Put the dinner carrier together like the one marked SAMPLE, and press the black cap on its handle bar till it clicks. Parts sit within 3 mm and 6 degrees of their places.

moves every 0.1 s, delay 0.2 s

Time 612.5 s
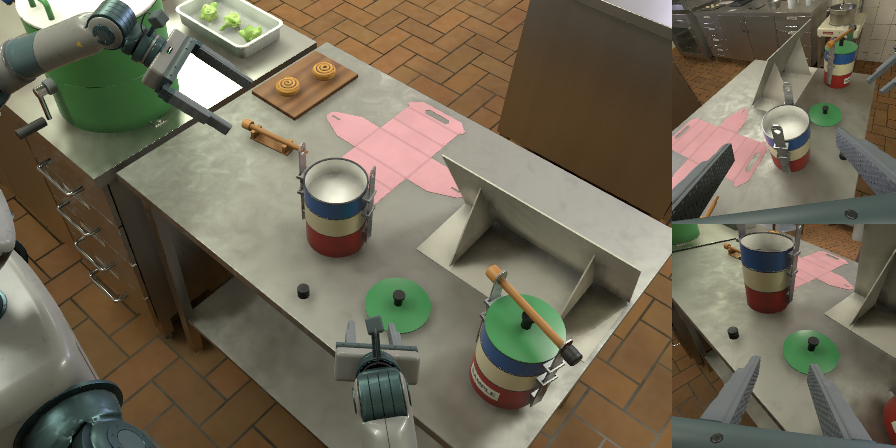C549 R517754410502561579600504495060e521735276 L453705501581556484480500402128e322703514

R504495509501503498500
R502497504500502499500
hold
hold
hold
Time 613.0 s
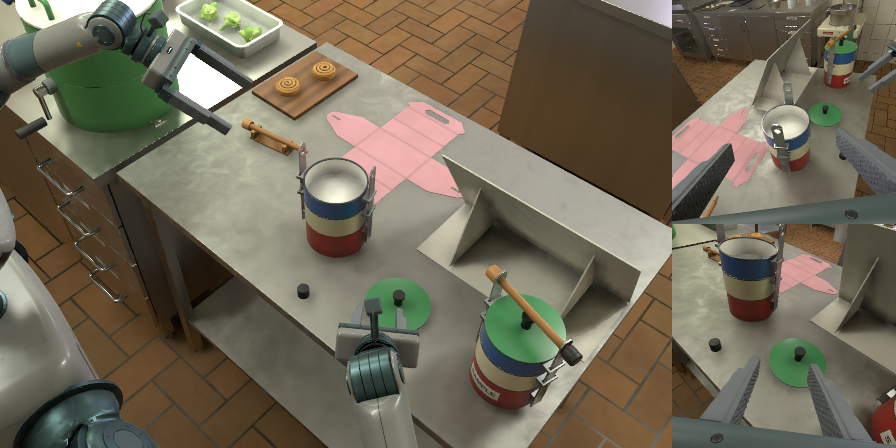C549 R519752416509560579599501489060e522737281 L453705501581556484480500402128e322703514

hold
R504506508500502500500
R509513518499504500500
R514522529498506500500
R517526535498508500500
R519530538498509500500
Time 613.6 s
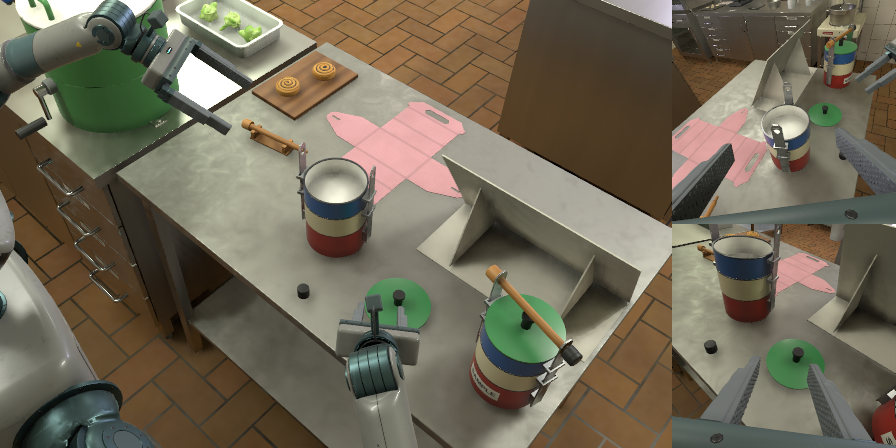C549 R522755420511561578599501485060e523741288 L453705501581556484480500402128e322704514

R518530538498509500500
R516526534498508500500e497519540
R512520527498507499500
R508512516
hold
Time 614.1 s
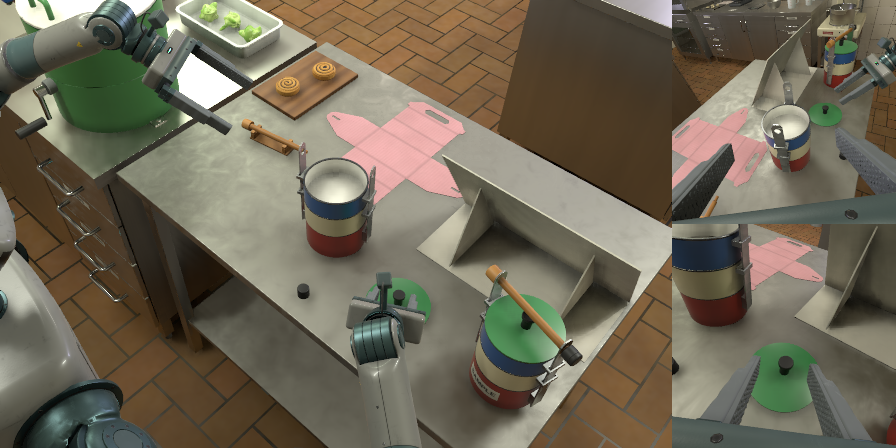C549 R530768437520564574596501473060e522751307 L453705501581556484480500402128e321703514

R501500500500501500500
hold
hold
R501507504
R503515508
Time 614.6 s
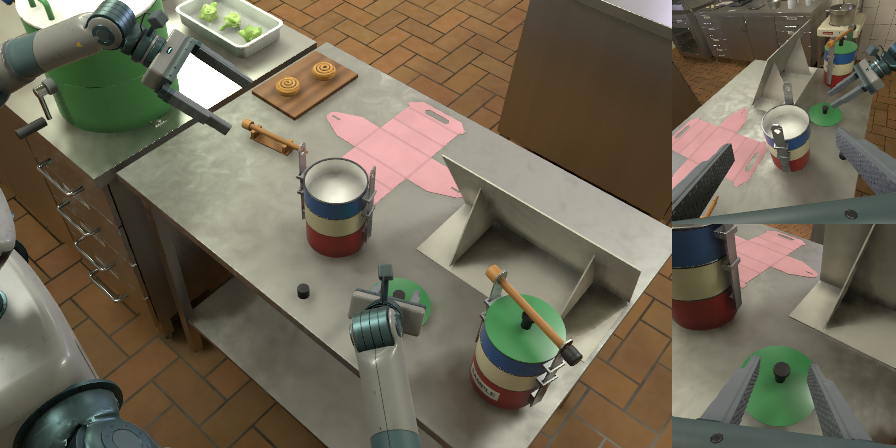C549 R531771439523565573596500471060e521753309 L453705501581556484480500402128e321703514

R503521511
R504522512
R503523512
R503521511
R502514507
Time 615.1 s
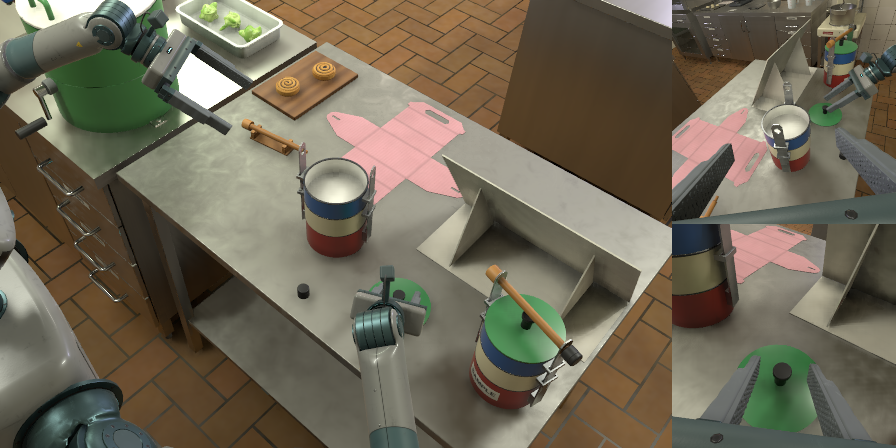C549 R533778444522565573596500471060e519757313 L453705501581556484480500402128e321703514

hold
hold
R499499499501500500460
R499499499501500500460
R500499499500500500460
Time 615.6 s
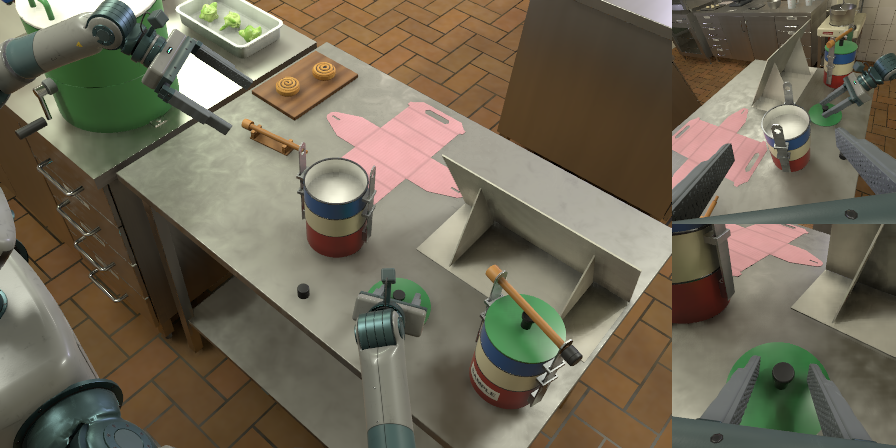C549 R533783447522565573596500471060e518759314 L453705501581556484480500402128e321703514

hold
hold
R499499499500500500460
R500499499500500500475
hold
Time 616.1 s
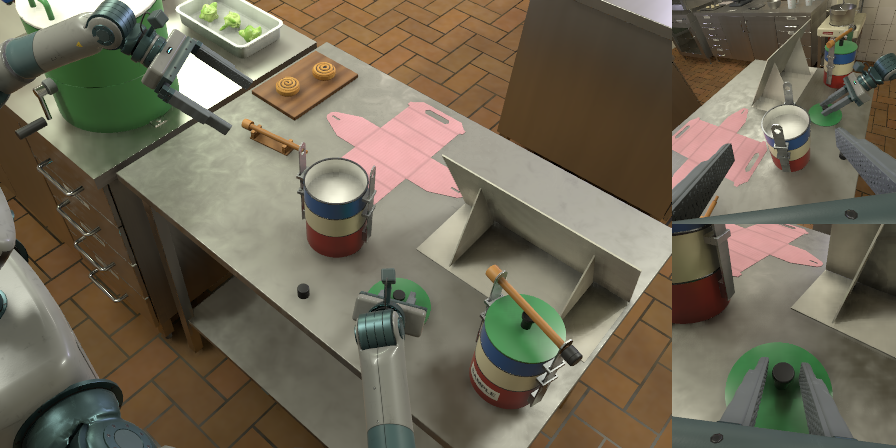C549 R533783447522564573596500471025e518759314 L453705501581556484480500402128e321703514

hold
hold
R498485499
R496471499
R487456500
R476449501501499500500
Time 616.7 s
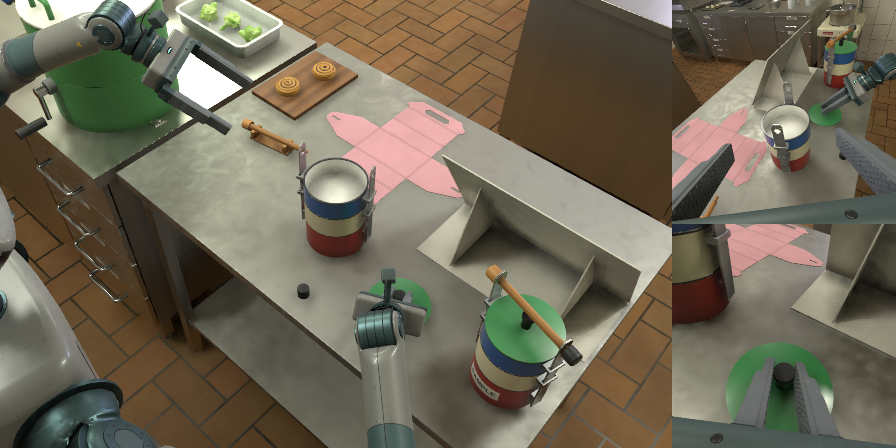C549 R533781447522564573596500471025e519757315 L453705501581556484480500402128e321703514

R467446503e511483522
R463445504500498500500
R463444507
R464445511500498500500
R466445516500498500500
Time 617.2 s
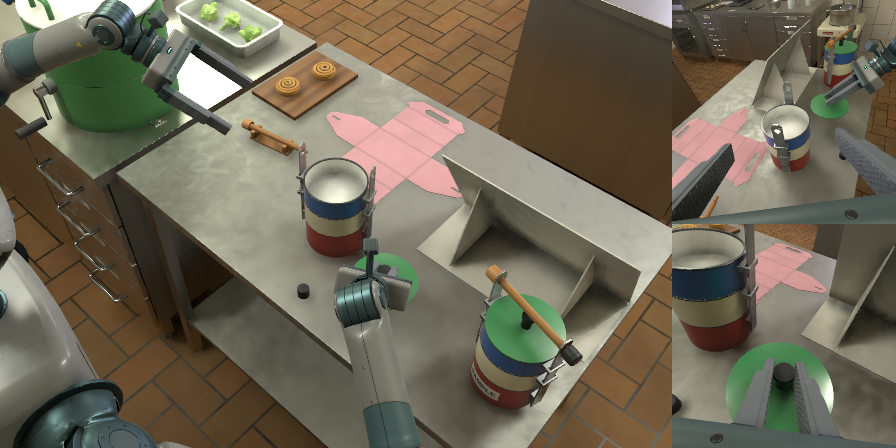C549 R521758448522564574596500472025e524750325 L453705501581556484480500402128e321703514

R468446521500498500500
R471447527500497500500
R473448532
R475449535501497500500
R477450537501497500500
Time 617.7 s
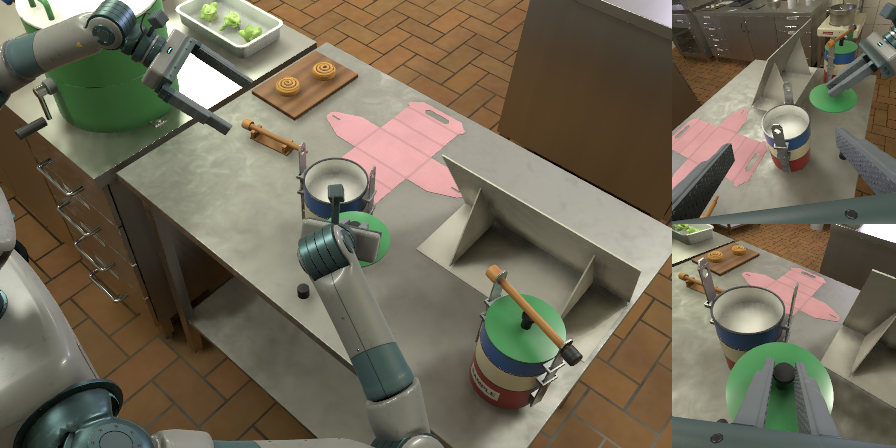C549 R507734458519565574597500475025e526737349 L453705501581556484480500402128e321703514

R479454540501497500500
R483460544501497500500
R491478549501497500500
R501496552
R508510547501498500500
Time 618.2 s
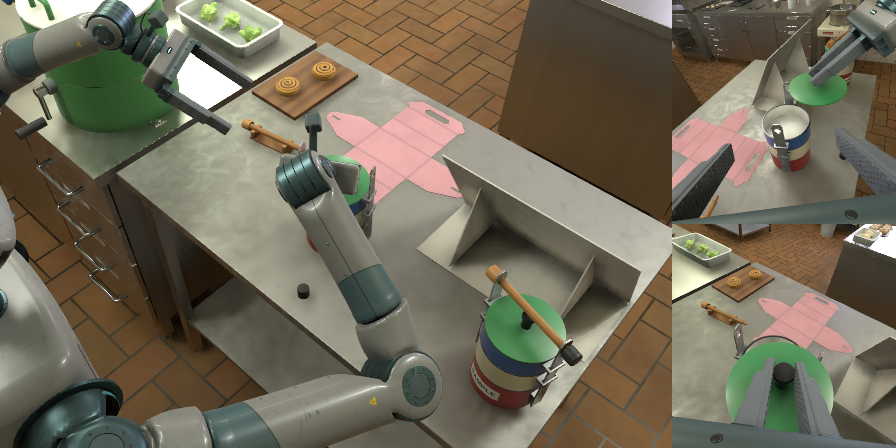C549 R498714477516565575598500479025e521722371 L453705501581556484480500402128e321703514

R511513537
R508510521501499500500
hold
R501500500
hold
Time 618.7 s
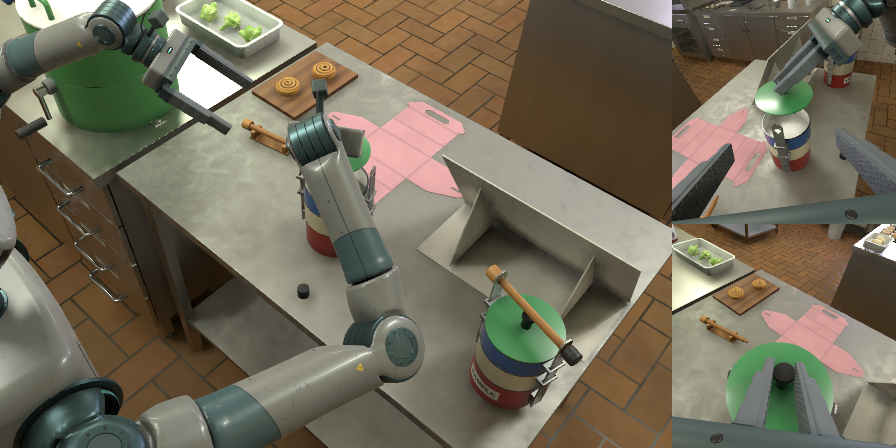C549 R501718495513565575598501482025e517722379 L453705502581556484480500402128e322703514

hold
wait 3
R500498497
hold
hold
hold
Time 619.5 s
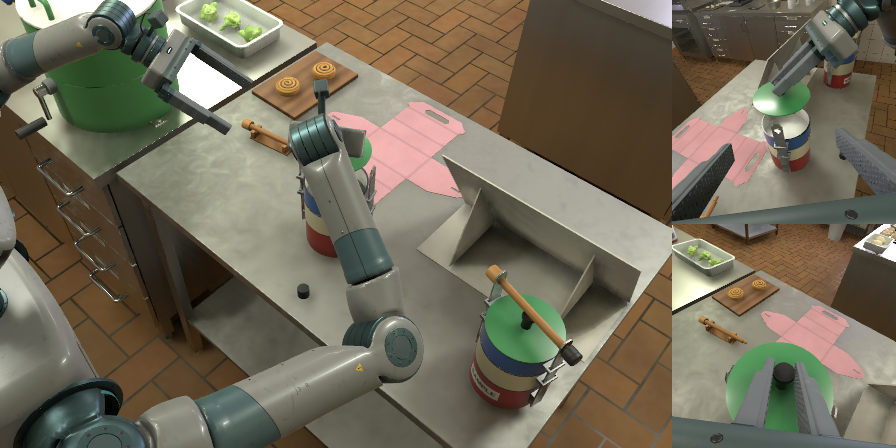C549 R501718495513564575598501482025e517722378 L453705501581556484480500402128e321703514

R500512498
R499526498
R499537498
R499539498500500500500
R499535498
R499527498
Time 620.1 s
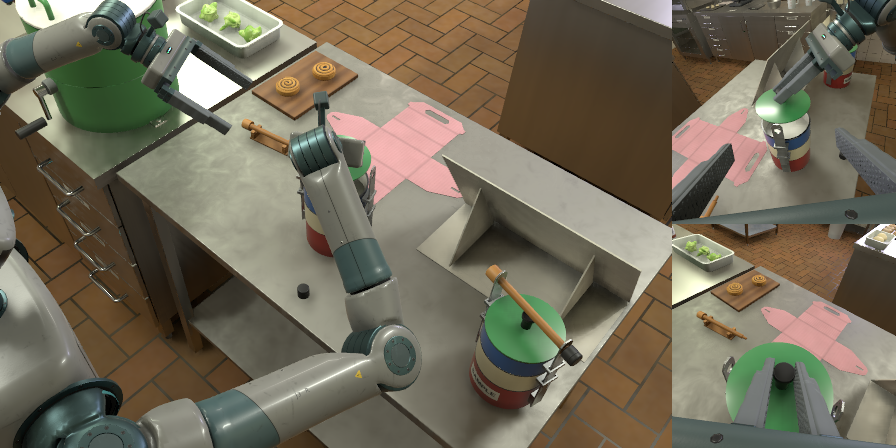C549 R501728495513564575598501482025e516730375 L453705501581556484480500402128e322703514

R499520498
R500515498
R500508498
hold
hold
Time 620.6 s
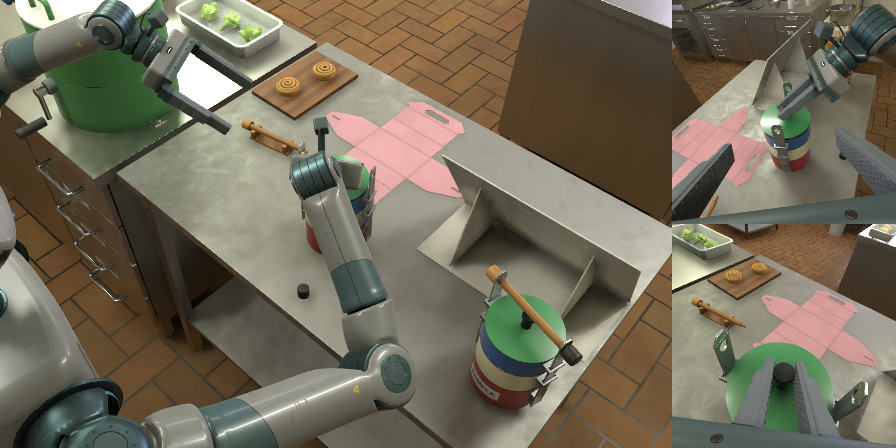C549 R500739495513565575598501482025e515736373 L453705501581556484480500402128e321703514

R500500499500500500535
hold
hold
hold
R499494493 L498504504502500501500
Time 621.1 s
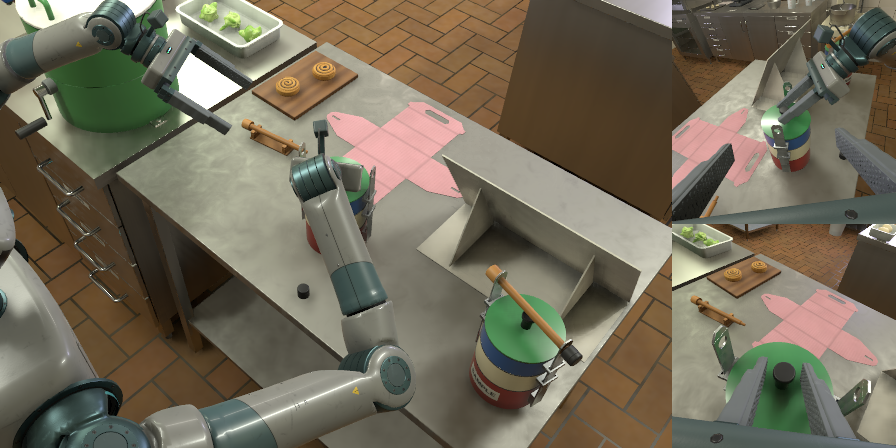C549 R501740495514565575598500482060e515736373 L453705501581556484480500402128e322703514

R497486485 L496514514505501503500
R496477475 L494526527509501505500
R494471468 L492536537512502507500
R492479462500499500495 L490542544514502509460
R489497459499496500500 L489546548515502510460
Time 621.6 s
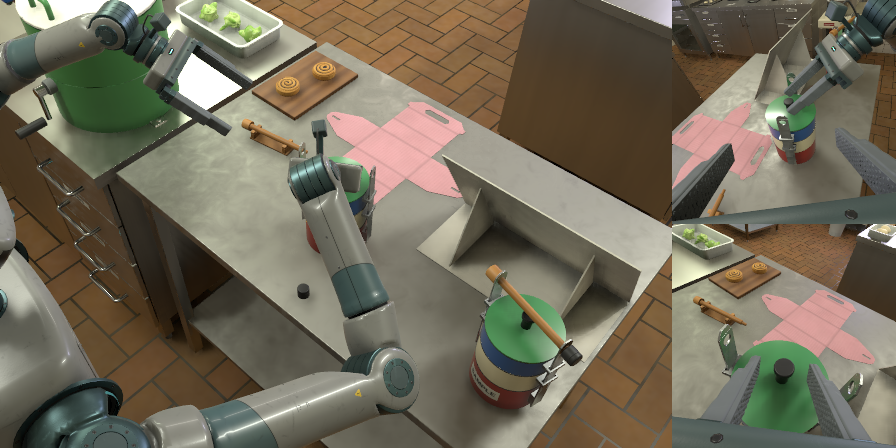C549 R500735489514564575598500482060e518734370 L452711508579560487479506402128e321705514

R486519458499494500500 L489546549516502510460
R486535460500492500500 L489547549516502510460
R485545462500491500500 L489546549516502510460e505506501
R485548464500491501500 L489545550515502509500
R484549465500491501500 L489545550516502509500
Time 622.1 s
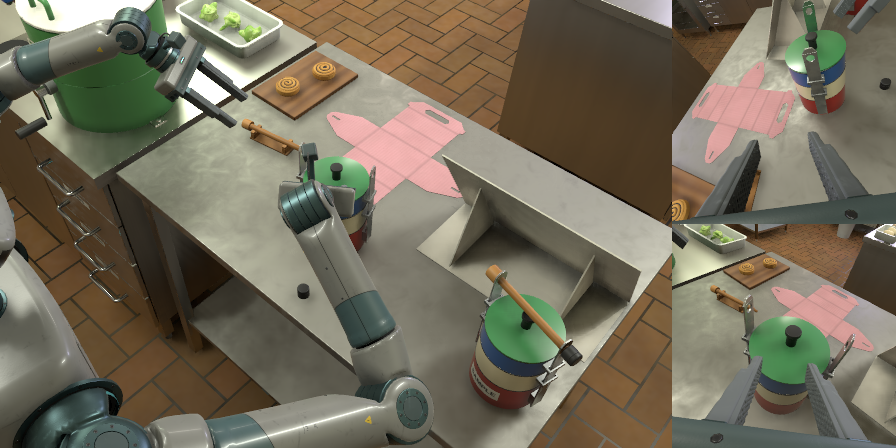C549 R494739472508564576599500489055e522742354 L447733531569573499473525407035e321708513

R484549465500491500500 L489546550516502510500
R485548465500491500500 L489545550516502510500
R486547465500491500500 L489545550516502510500
R487543468500492500500 L489545550516502509500
R488536472500493500500 L489544549516502509500
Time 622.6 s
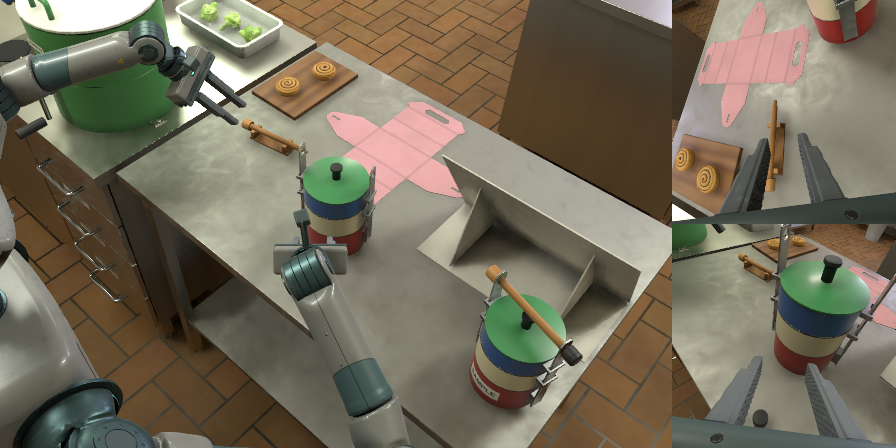C549 R487761457498564577600500503055e519756332 L442754554558580515464541416035e325712514

R492525480500495500500 L490539546515501509500
R495513489 L492534539513501508500
L494523528509501505500
L497511514
L498502504503500501500
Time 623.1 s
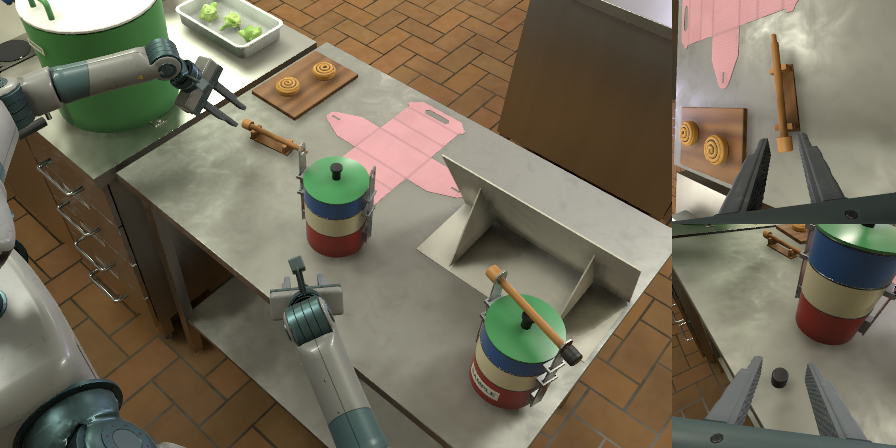C549 R483774447491564576599499512055e517760321 L438773575548582530455553428035e331718514

hold
L500498498501499500500
hold
hold
hold
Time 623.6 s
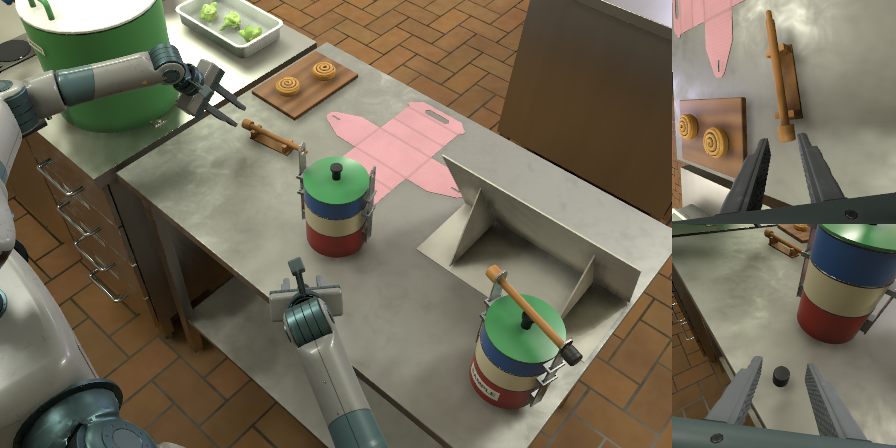C549 R483774447491564576599500512055e517760321 L437775577547582533454555430035e331718514

hold
hold
L500497499
hold
L500497499
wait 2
R499508503 L503505500
R499516507 L506512502
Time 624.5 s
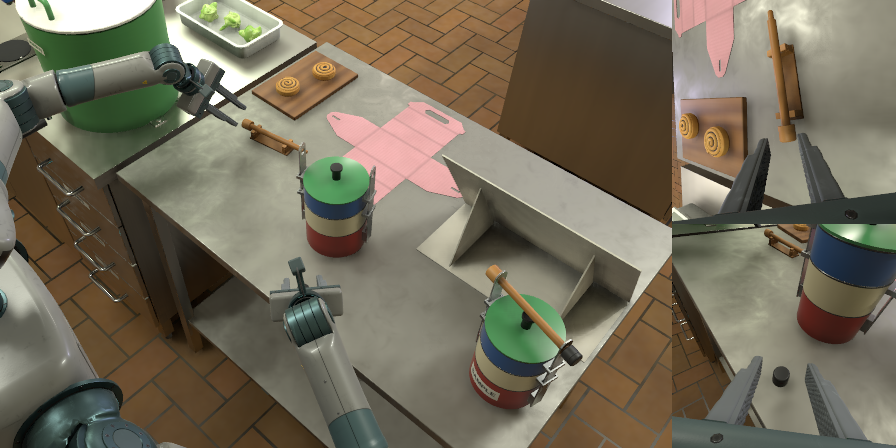C549 R483774447491564576599500512055e517760321 L438774577547582533454555430035e331718514

R498522510 L508518504
R499523511 L509518505
R499524511500500500500e493508506 L509518505
R498522510 L508516504
R499514506 L505511502
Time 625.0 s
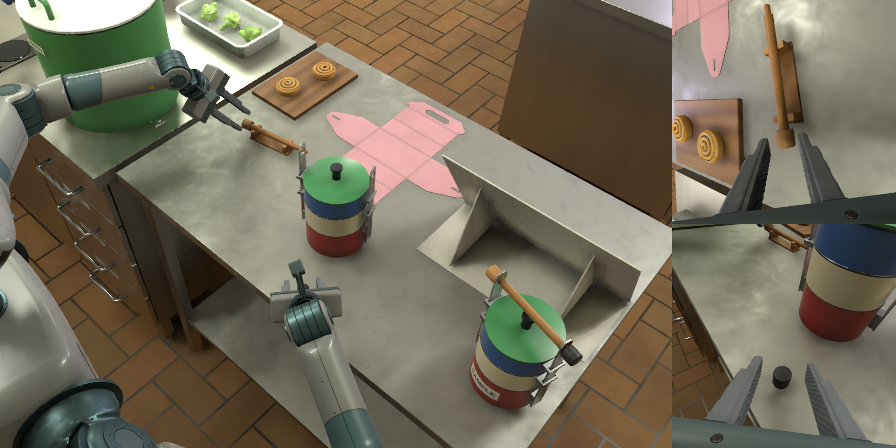C549 R483782452491564576599500512055e513765323 L441781579547582533454554430035e336722515

hold
hold
R499499499500500500460 L500498499500500500465
R500499499500500500460
R500499499500500500460
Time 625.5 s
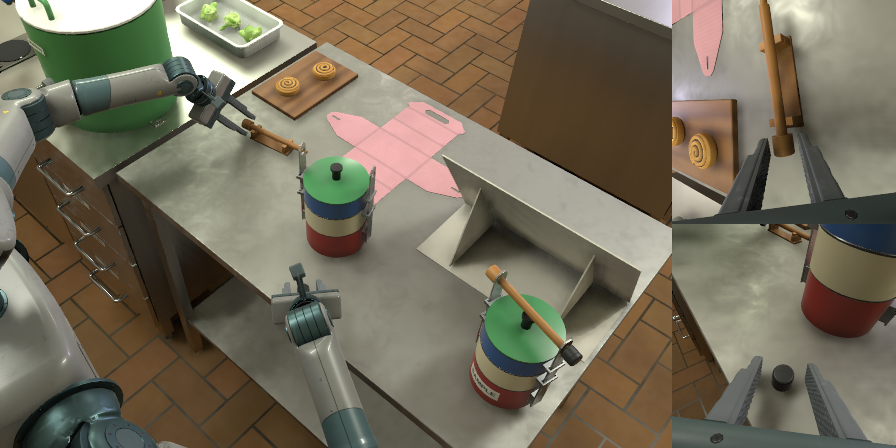C549 R482787454491564576599500512055e512766324 L442785580547582533454555430033e338723514

R500499499500500500490
R500499498500500500490 L500498498
R500499499500500500490
hold
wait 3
R500487498501500501500 L500485497
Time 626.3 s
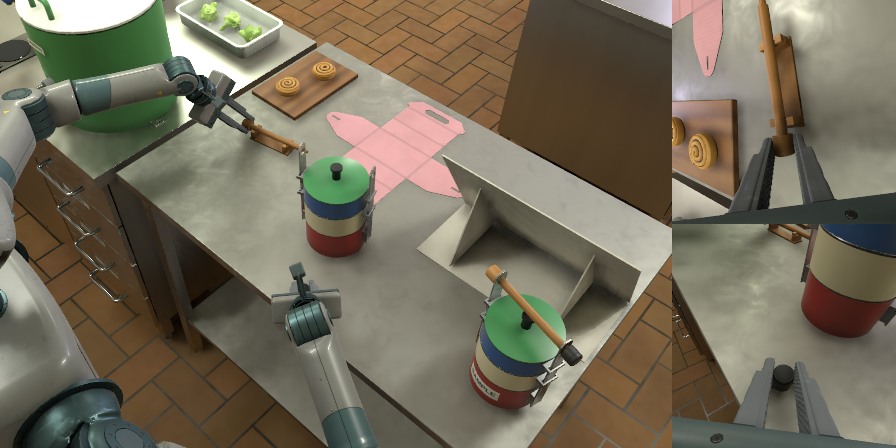C549 R482787454491565576599500512025e512766324 L442785581547582533454554430024e338723514

R501475498501501502500 L499472494501500500500
R505467497500505506500 L497462481502499499500
R509467496500510510500 L495460466503498498500
R511470495500513514500 L493460454504497498500e473482498
R513472495501514515500 L492460450504497498500e474483497
R513471495501514515500 L492460449504497498500
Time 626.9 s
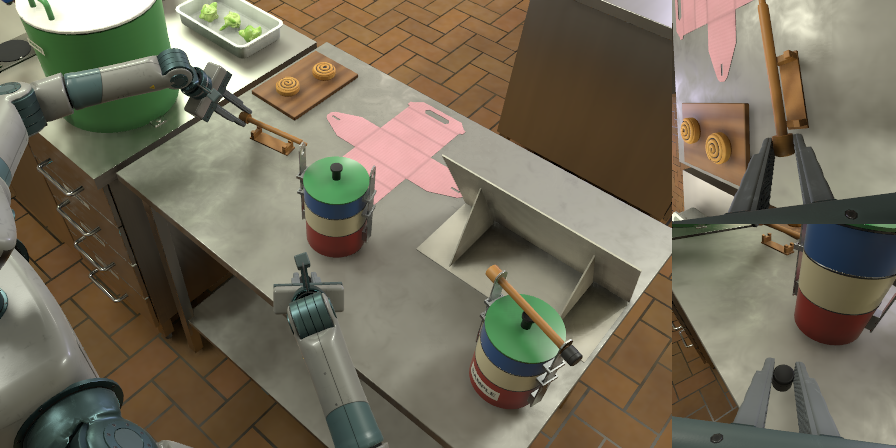C549 R485776453491564577600509504025e514763326 L441772573547580536456557430024e330717514

R513468495501515515500 L492460450504497498500
R511459496500515515500 L492459450504497498500
R510451496500515515500 L492458451504497497500
R508444495500514515500e512482520 L492458451504497497500
R508441494501514515500e513478521 L492460450504497498500
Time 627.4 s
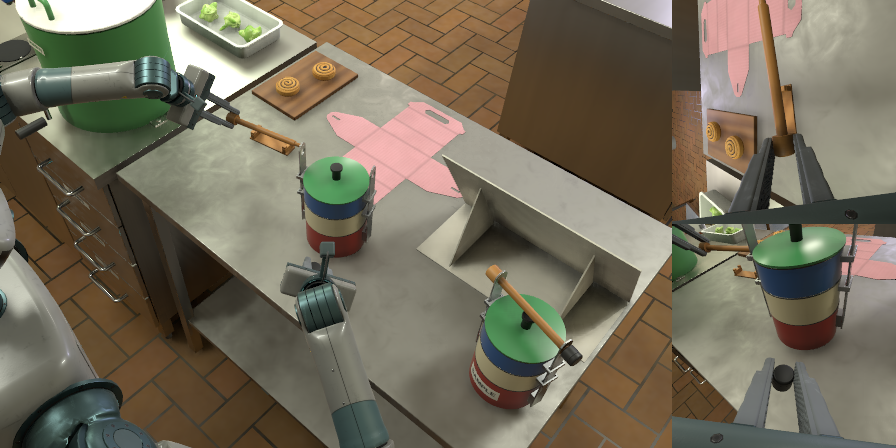C549 R490761452494561579593532482025e516761329 L438754551548576545462564433024e320711513

R508439494501514515500e514475524 L493460450504496498500
R508439495501514515500e512474527 L494462451504496498500
R508441495500514515500e512472528 L501471459504497499500
R509442496500515515500e511470528 L508480468
R509444497500514515500 L509490481
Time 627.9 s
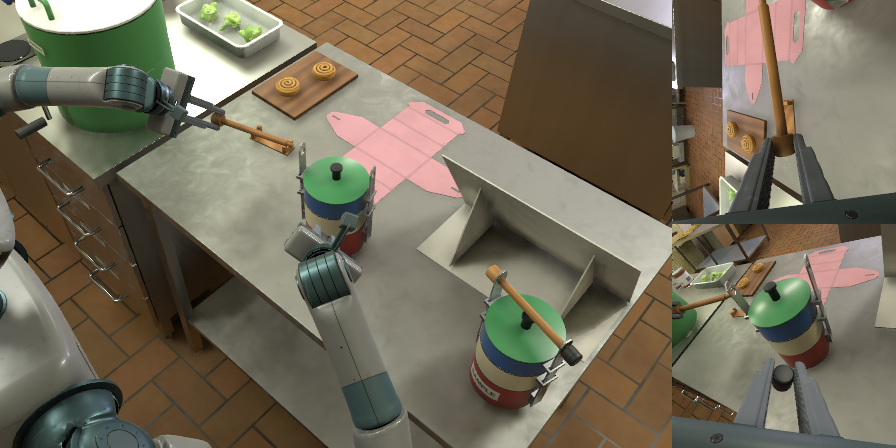C549 R494735450498559581576553463025e522750339 L434737529548570552469570436024e322708514

R510447497501514515500
R508454497501512513500 L501498497
R506462497501510510500 L499498498500500499500
R503476498500506506500
hold
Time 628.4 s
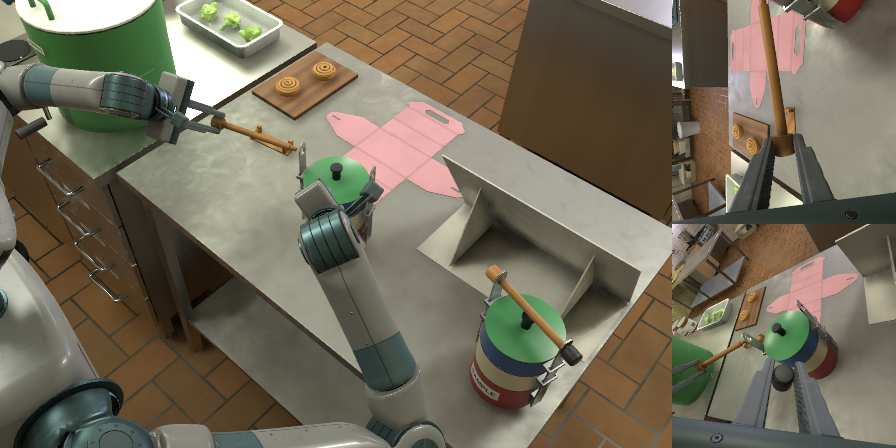C549 R498712449501559581553568450025e525737350 L437734523548570554469570436024e327708515

hold
hold
hold
hold
hold
L505499496
